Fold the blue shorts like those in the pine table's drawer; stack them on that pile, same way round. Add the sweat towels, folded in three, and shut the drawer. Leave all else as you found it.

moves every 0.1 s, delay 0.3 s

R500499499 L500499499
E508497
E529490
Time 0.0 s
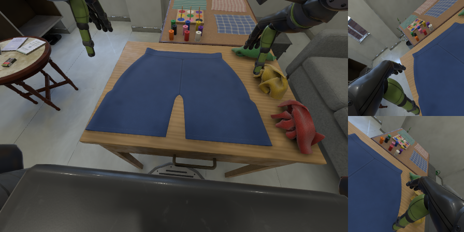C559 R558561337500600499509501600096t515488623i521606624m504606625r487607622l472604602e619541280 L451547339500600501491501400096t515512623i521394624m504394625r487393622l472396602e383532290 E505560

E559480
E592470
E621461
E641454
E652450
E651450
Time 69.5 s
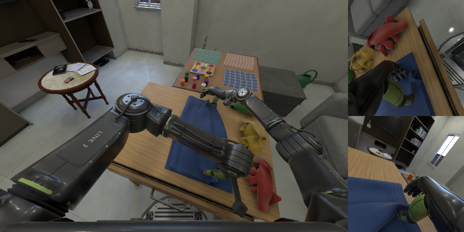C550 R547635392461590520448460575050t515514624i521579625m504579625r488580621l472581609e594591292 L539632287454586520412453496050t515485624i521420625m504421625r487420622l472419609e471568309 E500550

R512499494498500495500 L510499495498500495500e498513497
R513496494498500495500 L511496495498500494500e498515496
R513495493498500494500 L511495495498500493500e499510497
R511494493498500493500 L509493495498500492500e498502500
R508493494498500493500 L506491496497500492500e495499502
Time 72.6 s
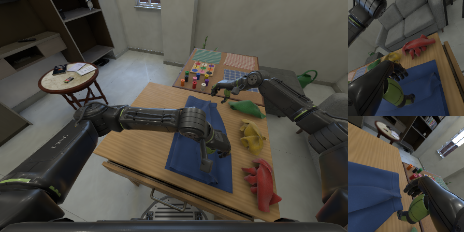C550 R561621383493599509439488579050t515514624i521579625m504579625r488580621l472581609e607575290 L533614304498600501401499488050t515485624i521420625m504421625r487420622l472419609e434577311 E500550

L479499526499492500500
L480500526500492500500
L480500526500491500500
L479501526500490500500
L479502527500490500500e486496496
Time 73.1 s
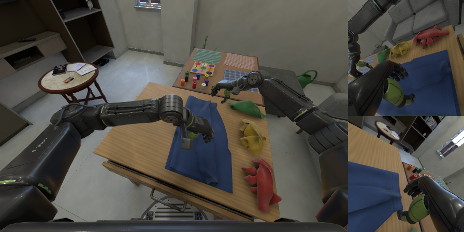C550 R561621383493599509439488579050t515514624i521579625m504579625r488580621l472581609e607575290 L523613317500600500403500475050t515485624i521420625m504421625r487420622l472419609e422577308 E500550

L481502527500489500500
L482503528501488500500
L482504528501487500500
L482504527501487500500
L483505525500488500500
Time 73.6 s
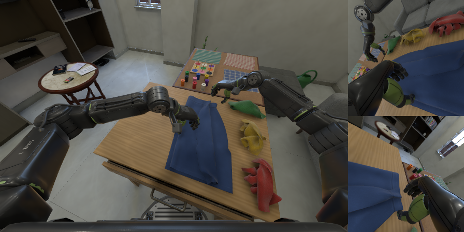C550 R561621383493599509439488579050t515514624i521579625m504579625r488580621l472581609e607575290 L511615334501600499411500455050t515485624i521420625m504421625r487420622l472419609e415576306 E500550

L486505522500489500500
L490503517501492500500
L493502511501494500500
L496501504
hold
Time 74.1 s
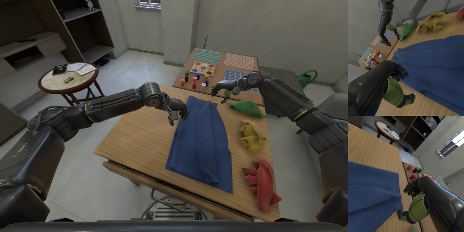C550 R561621383493599509439488579050t515514624i521579625m504579625r488580621l472581609e607575290 L504618346501600500421500438050t515485624i521420625m504421625r487420622l472419609e413577304 E500550

L499499499
hold
R498499498500499500500t500494500i500506500m500506500r500506500l500506500 Lt500494500i500506500m500506500r500506500l500505500
R495498495498498498500t500485500i500515500m500515500r500515500l501511499 L500499494500503500500t500488500i500512500m500512500r500512500l500511500
R490497491496496496500 L502499487500507500500t500488500i500512500m500512500r500512500l500511500
R483496486494493493500 L503501480500512500500t500491500i500510500m500506500r500505500l500506500
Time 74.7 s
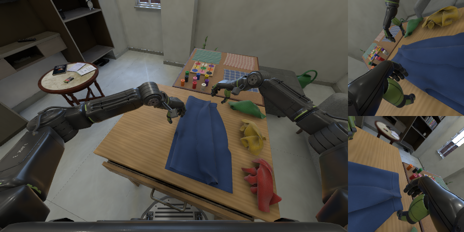C550 R561621383493599509439488578053t515513624i521581625m504581625r488582621l472583609e607575290 L503619348501600500424501435048t515484624i521422625m504422625r487422622l472420609e413577304 E500550

R479496481493491491500l500503499 L504502476500515500500t500497500i500504500m500505500r500504500l500505500
R478496479492490491500 L504503476500516500500i500500501m500501500r500503500
R479496480492490491500l499503499e491490511 L504504477500516500500t500495498i500502499m500503499e499498500
R480497480493490492500 L504506478500515500500t500498500i500501500m500501500
R481498480494490493500 L504506480500515500500t500495499i500504499m500502499
